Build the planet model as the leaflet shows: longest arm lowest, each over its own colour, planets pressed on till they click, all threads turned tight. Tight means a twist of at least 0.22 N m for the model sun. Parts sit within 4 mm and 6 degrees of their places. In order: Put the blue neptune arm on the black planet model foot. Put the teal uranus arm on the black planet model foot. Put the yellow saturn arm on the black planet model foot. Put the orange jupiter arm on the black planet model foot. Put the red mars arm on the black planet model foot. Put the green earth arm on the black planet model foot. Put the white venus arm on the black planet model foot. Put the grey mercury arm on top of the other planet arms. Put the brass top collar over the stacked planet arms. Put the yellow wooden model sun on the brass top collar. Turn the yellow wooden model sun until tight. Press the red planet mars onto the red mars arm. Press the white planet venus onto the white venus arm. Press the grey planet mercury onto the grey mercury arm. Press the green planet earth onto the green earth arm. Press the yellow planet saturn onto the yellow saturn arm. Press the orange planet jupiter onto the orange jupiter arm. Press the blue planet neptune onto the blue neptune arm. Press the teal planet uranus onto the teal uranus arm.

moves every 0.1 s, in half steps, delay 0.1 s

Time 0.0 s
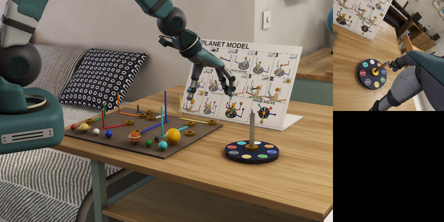C517 R529588583501600499593500536096t515488623i521606624m504606625e443475547

hold
B500500497
B499500489
B497500478
R500500498 B496500467
B495500456
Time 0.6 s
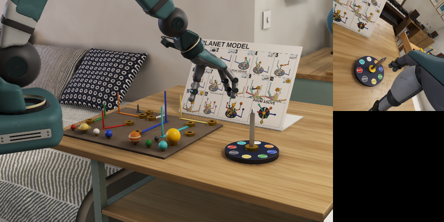C517 R531588575501600499595500531096t515488623i521606624m504606625e443475544

R500500498 B494500447
B493500439
B492500432
R500500498 B491501426
B491501422
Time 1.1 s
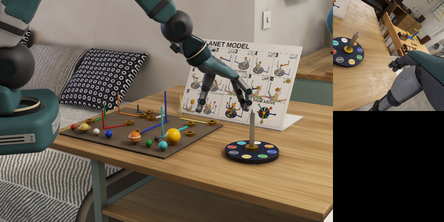C517 R534588546500600499599500511096t515488623i521606624m504606625e442475535

B491501420
B491501420
B491501420
B491501422
B491501425
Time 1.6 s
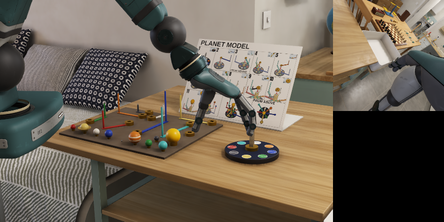C517 R527588501500600499598500479096t515488623i521606624m504606625e435475518

B492501431
B493501437
B494500445
R500500500 B495500454
B496500464
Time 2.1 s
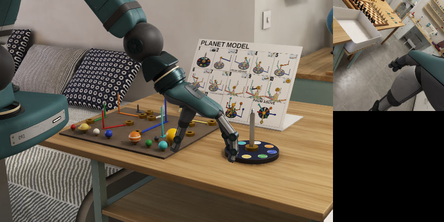C517 R514588472500600499591500458096t515488623i521606624m504606625e428475509

B497500475
R502500500 B498500486
R502500502 B502500494
B512500495
B525500490
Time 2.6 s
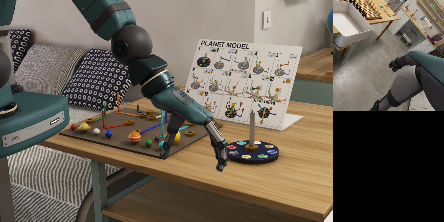C517 R510588466500600499588500453096t515488623i521606624m504606625e427475508

R504502496 B539500484
B550499479
B558499475
B562499474
R500500498 B562499475
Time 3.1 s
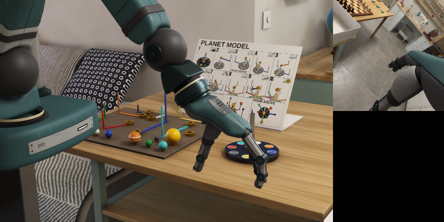C517 R527588446500600499585500447096t515488623i521606624m504606625e444475495

B558499476
B552499478
B542499483
B529499488
R498498504 B514500495
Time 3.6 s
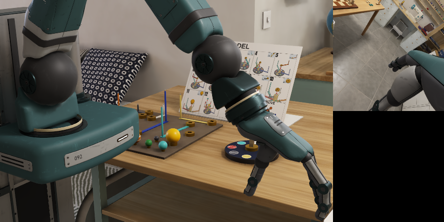C517 R544588421499600499581500441096t515488623i521606624m504606625e466475476

B504500503
B499500512
B499500521
B500500530
B500500539
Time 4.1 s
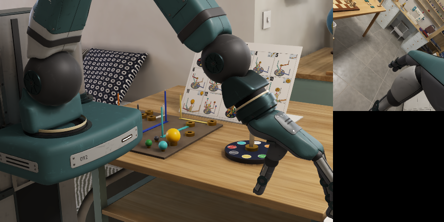C517 R548588424500600499583500444096t515488623i521606624m504606625e469475474

B500500548
R500500502 B500500555
B500500562
B500500568
B500500573
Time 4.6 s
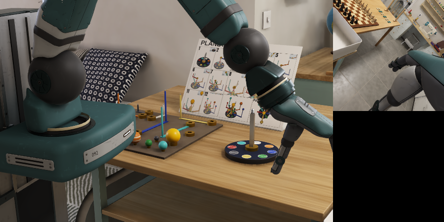C517 R561588449500600499592500461096t515488623i521606624m504606625e474475482

R500500502 B500500577
B500500580
B500500583
B500500583
B500500584
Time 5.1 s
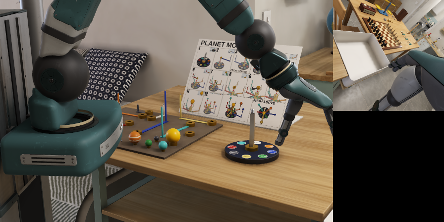C517 R571588493500600499600500492096t515488623i521606624m504606625e478475498

B500500582
B500500579
B500500576
B500500571
B499500566
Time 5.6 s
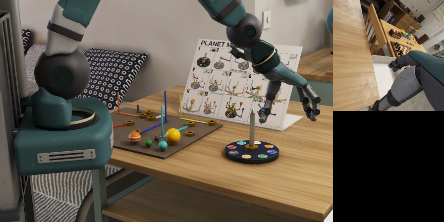C517 R568588530500600499598500519096t515488623i521606624m504606625e478475509

B499500559
R500498500 B500500553
B501500544
R502500500 B500500535
B500500526
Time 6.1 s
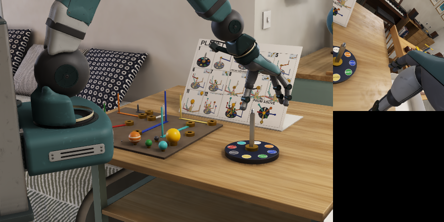C517 R560588557500600499593500537096t515488623i521606624m504606625e475475519

R500500498 B500500517
B500500508
hold
hold
hold
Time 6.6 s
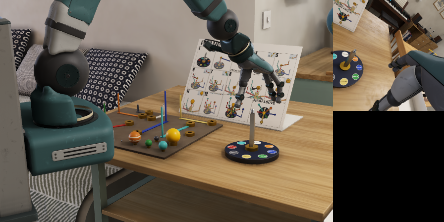C517 R558588562501600499591500541096t515488623i521606624m504606625e474475521

Ri499500500m500495500
Ri497500500m500471496
Ri495500500m501446477
Ri495500500m502446460
Rm502466454
Rm501488469
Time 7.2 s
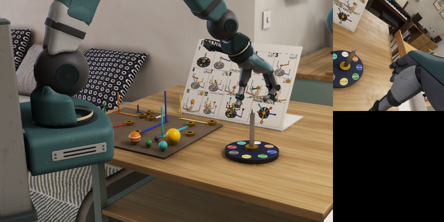C517 R558588562501600499591500541078t515488623i517605624m505556605e474475521

hold
hold
hold
hold
R482504516500494500500t500502501i500496501
R462508537500488500500t500511502i500483502
